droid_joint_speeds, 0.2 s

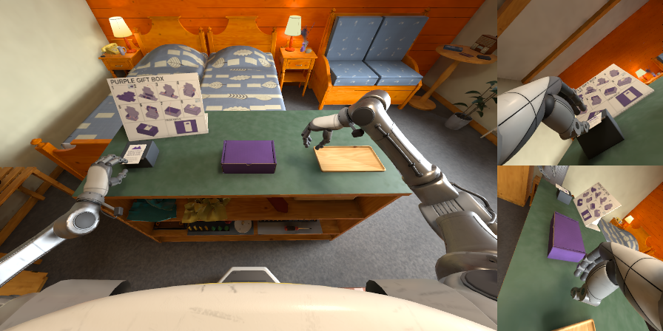R joints 31 50 -18 114 74 -80 -15, 603 -259 152, 0 0 -100, 51 86 0, 22, tips 15 31 134, 25 69 135, 6 70 135, -11 70 131. L joints -22 65 -11 103 -91 -29 152, 521 488 117, 81 4 -59, -59 -2 -81, 22, tips 15 -32 134, 24 -69 135, 6 -70 135, -11 -70 131. Torso joints 794. Base. Head 0 52. Camera 128 1 631, 61 0 -79, 0 -100 0

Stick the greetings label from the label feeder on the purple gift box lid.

[0.00, 0.00, 0.00, 0.00, 0.00, 0.00, 0.00, 0.78, 0.000, 0.000, 0.000, 0.000, 0.000, 0.000, 0.000, 0.000, 0.000, 0.000, 0.000, 0.000, -0.03, 0.13, 0.01, -0.16, -0.26, -0.11, 0.44, 0.80, 0.000, 0.000, 0.000, 0.000, 0.000, 0.000, 0.000, 0.000, 0.000, 0.000, 0.000, 0.000, 0.000, 0.000, 0.000, 0.00, 0.00, 0.00]
